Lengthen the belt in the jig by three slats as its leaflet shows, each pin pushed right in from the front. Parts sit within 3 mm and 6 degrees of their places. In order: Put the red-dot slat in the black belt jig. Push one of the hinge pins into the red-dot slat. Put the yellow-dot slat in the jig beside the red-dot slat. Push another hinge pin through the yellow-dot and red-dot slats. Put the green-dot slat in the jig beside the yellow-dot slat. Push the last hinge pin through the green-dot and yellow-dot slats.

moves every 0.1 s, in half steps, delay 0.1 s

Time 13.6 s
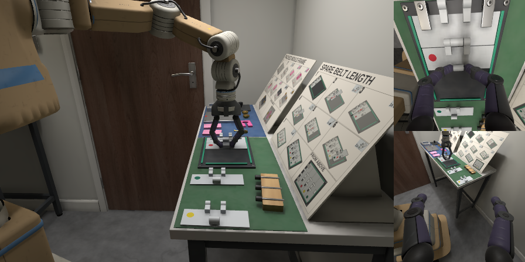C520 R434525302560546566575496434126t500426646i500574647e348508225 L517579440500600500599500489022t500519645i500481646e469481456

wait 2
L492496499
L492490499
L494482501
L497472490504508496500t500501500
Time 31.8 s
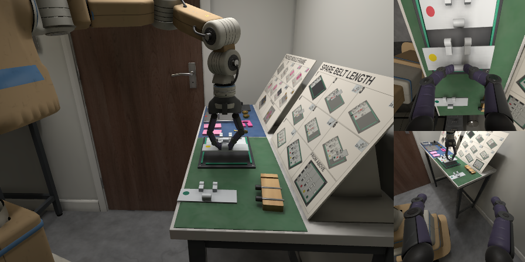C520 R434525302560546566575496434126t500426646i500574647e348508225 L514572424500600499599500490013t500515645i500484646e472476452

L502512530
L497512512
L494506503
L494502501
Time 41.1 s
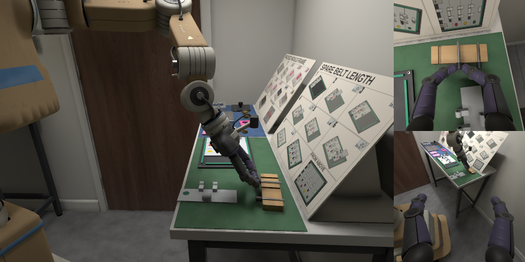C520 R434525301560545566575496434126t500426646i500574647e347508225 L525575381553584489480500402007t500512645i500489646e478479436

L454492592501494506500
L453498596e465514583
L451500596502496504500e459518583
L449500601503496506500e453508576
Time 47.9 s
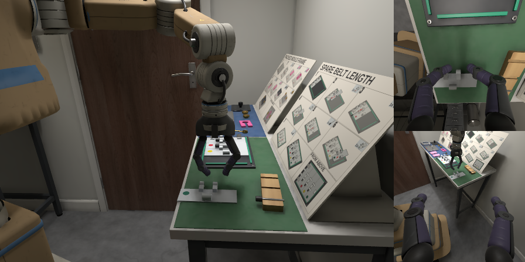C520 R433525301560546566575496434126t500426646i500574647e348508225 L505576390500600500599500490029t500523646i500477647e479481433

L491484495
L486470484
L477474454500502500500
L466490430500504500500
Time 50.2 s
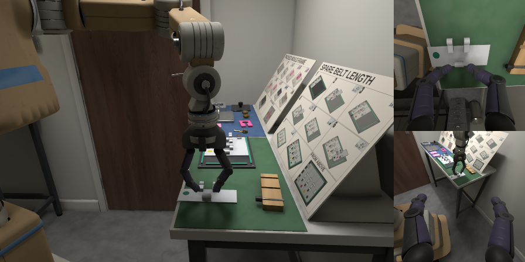C520 R433525301560545566575496434126t500426646i500574647e348508225 L498576373500600500599500488029t500523646i500477647e480482420

L494520501500502502500
L496522502
L496516502
L496508502
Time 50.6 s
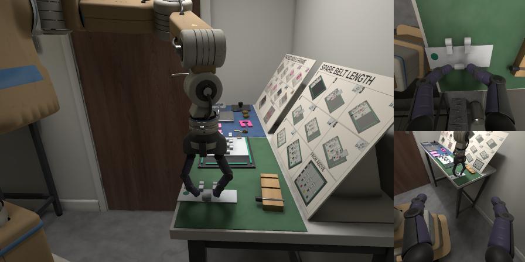C520 R433525301560546566575496434126t500426646i500574647e348508225 L498580373499600500599501487029t500523646i500477647e480485419

L494504503
hold
hold
Lt500501500i500499500
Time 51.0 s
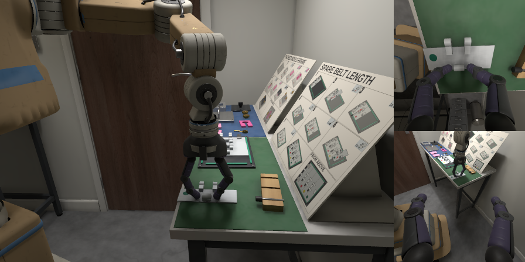C520 R433525301560545566575496434126t500426646i500574647e348508225 L498580373499600500599501487029t500523646i500478647e480485419

hold
Lt500495500i500505500
Lt500496500
Lt500495500
Lt500495500i500505500
Li500505500
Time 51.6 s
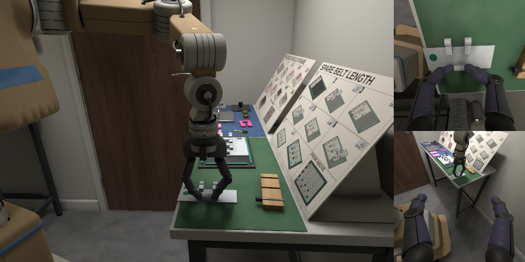C520 R433525301560545566575496434126t500426646i500574647e348508225 L498580373499600500599501487019t500518646i500482647e480485419

Lt500499500i500501500
Lt500491496i500514494
Lt500482491i500527486
L496498502t500476487i500536479
L496482502t500477488i500535480
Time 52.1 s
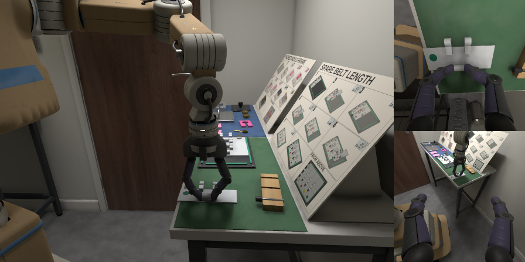C520 R433525301560545566575496434126t500426646i500574647e348508225 L498580373499600500599501487014t500515645i500484646e480485419

L497464506
L503458526
L512464551500498500500
L523476576e497480541
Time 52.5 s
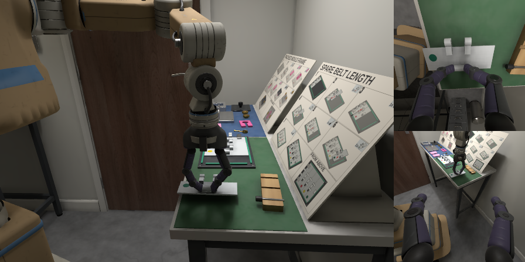C520 R433525301560545566575496434126t500426646i500574647e348508225 L499574376500600500599500487014t500515645i500485646e480481424

L529490595500498500500
L534496601500498500500
L534496601
L532496597502498500500
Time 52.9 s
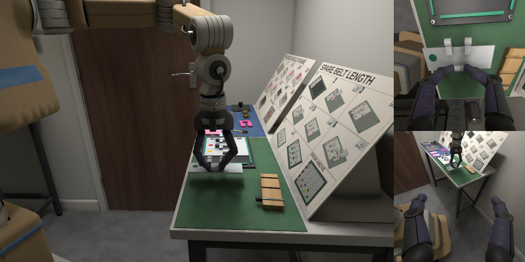C520 R433525302560545566575496434126t500426646i500574647e347508225 L506572395500600500599500488014t500515645i500485646e477478439

L527498589
L521502574502498498500
L515506557
L508510533
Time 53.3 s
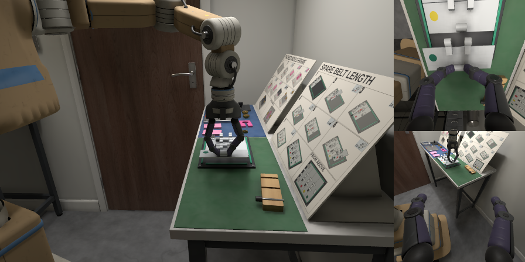C520 R434525302560546566575496434126t500426646i500574647e347508225 L513572413500600500599500490014t500515645i500485646e474478447

L500510514
L496508502
L494504501
hold
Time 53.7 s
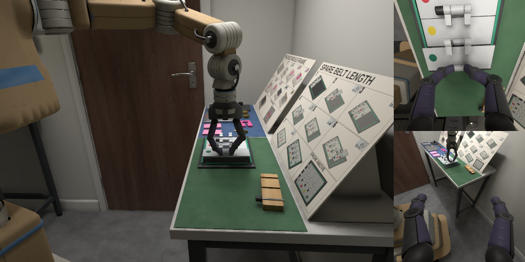C520 R434525302560546566575496434126t500426646i500574647e348508225 L514574416500600500599500490014t500515645i500485646e474479447

hold
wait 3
L496498498
hold
L494498499
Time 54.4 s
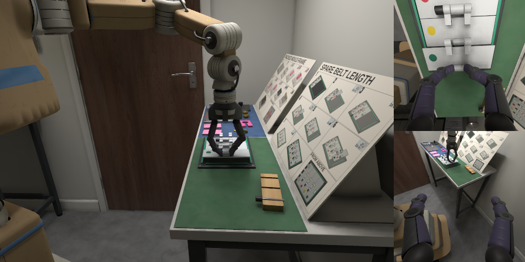C520 R434525302560546566575496434126t500426646i500574647e348508225 L514574416501600500599500490014t500515645i500485646e474479447

hold
hold
L494500501
L496504500498500500500
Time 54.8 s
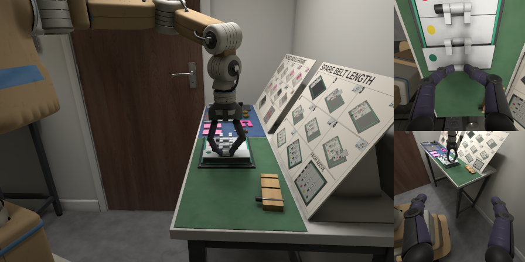C520 R434525302560546566575496434126t500426646i500574647e348508225 L514574415500600500599500490014t500515645i500485646e474479447

L496506500
L494506501
L494506501
L494506501
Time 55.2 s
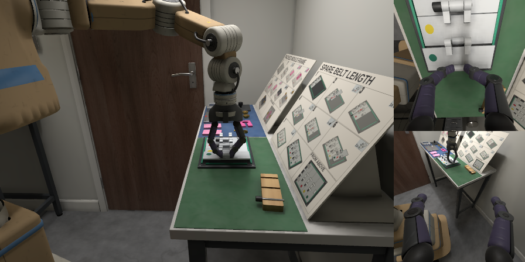C520 R434525302560546566575496434126t500426646i500574647e348508225 L514576415500600499599500490014t500515645i500485646e474480447

L494508501
L494510501
L494510501
L494508503
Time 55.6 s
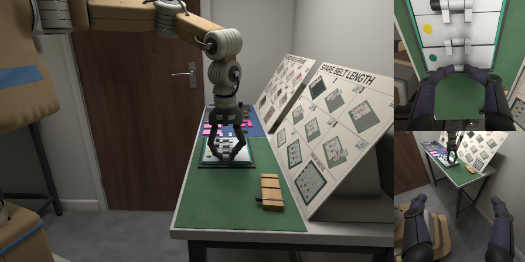C520 R433525302560546566575496434126t500426646i500574647e348508225 L514578415500600499599500490014t500515645i500485645e474481447

L494508503
L496508502
hold
hold
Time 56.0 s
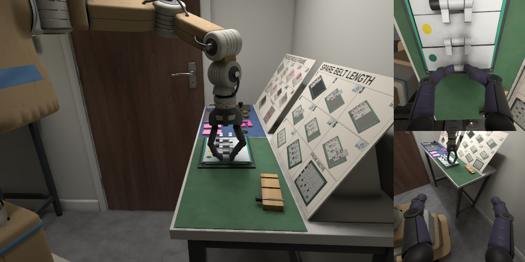C520 R433525301560545566575496434126t500426646i500574647e348508225 L514578415500600499599499490013t500515645i500485645e474481446

L494502503
L492496503
hold
L494500503
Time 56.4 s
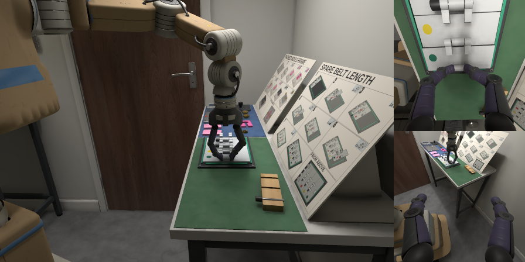C520 R434525302560546566575496434126t500426646i500574647e348508225 L514578415500600499599500490013t500515645i500485645e474481447

L494504501
L494504501
L496502500
L496502500
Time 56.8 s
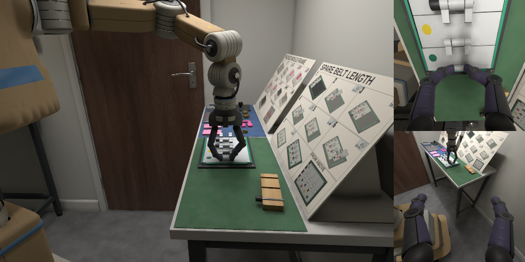C520 R434525302560546566575496434126t500426646i500574647e348508225 L514579415500600499599500490013t500515645i500485645e474482446

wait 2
Lt500482492i500526487
Lt500494498i500510497
Lt500501500i500499500
Lt500503500i500497500
hold
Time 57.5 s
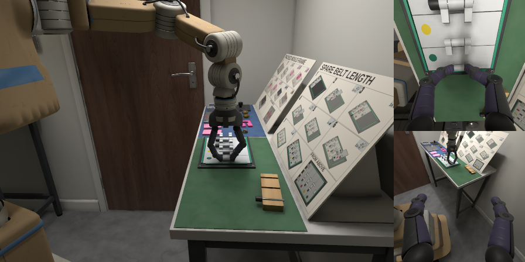C520 R433525302560546566575496434126t500426646i500574647e348508225 L514579415500600500599500490018t500518645i500483646e474482446

hold
L494498501
hold
L496494500
L496486500
L496478498502502498500
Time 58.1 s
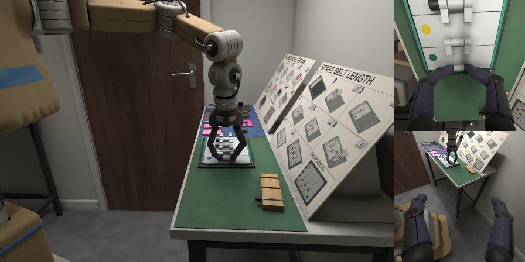C520 R434525302560546566575496434126t500426646i500574647e348508225 L514578415500600499599500490021t500518645i500481646e474481446

L496468484505516493500i500501500
L500460466509534489500i500500501
L504472447512550484500t500502500i500499500e521480441
L506488433516564480500t500502501i500498501e522486427
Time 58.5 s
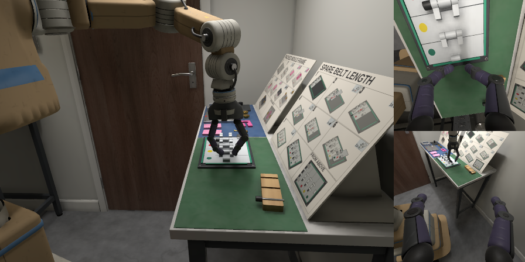C520 R434525302560546566575496434126t500426646i500574647e348508225 L515571409509600504594493467021t500519645i500481646e476477443

L508498429518568478500t500502501i500498500e521492421
L507500427517570476500e521498423
L508500431517570476500t500501500i500499500e514502430
L508500433517570476500
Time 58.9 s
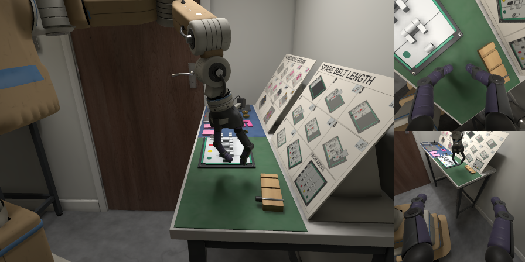C520 R434525301560546566575496434126t500426646i500574647e348508225 L519571393528596507564487424025t500521646i500479646e479475431

L508500431517570476500
L506500433517568476500
L508500433515568476500
L509500437514564478500e502520468
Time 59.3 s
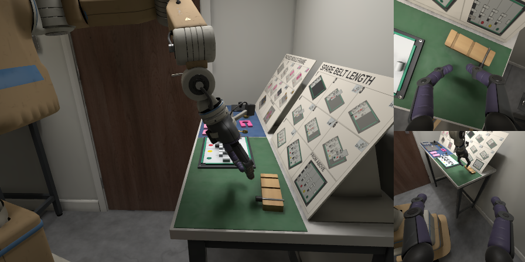C520 R433525301560546566575496434126t500426646i500574647e348508225 L522571378547588500516491402025t500521646i500479646e480475422

L508506445514558480500e503526473
L505514459510546483500e497532478
L501516476505528489500e499534490
L497514494502510496500e499528492
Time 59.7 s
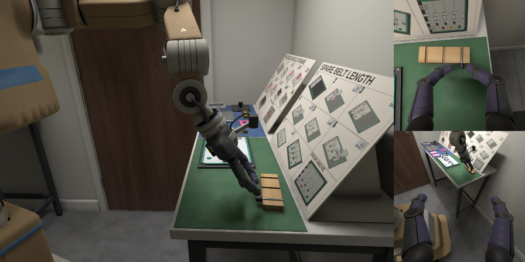C520 R433525301560545566575496434126t500426646i500574647e348508225 L524573368555583490481500402026t500521646i500479646e480479419

L496512502e499524492
L496506502e499518490
Le499512488
L496500502
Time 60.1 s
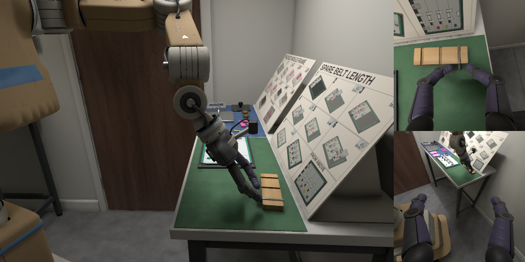C520 R433525301560545566575496434126t500426646i500574647e347508225 L524575368555583489481500402026t500521646i500479646e480482420

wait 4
L496500504
hold
hold
hold
L496510502500502500500
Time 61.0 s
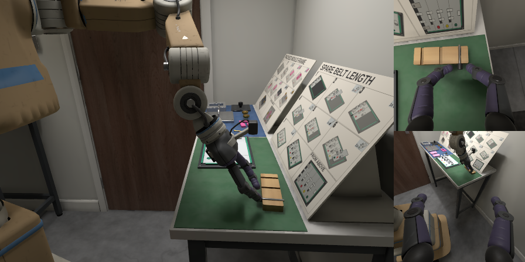C520 R433525301560545566575496434126t500426646i500574647e347508225 L524576368555583489481500402026t500521646i500479646e480482420

L498520500
L498520500
L496514502
L496506502
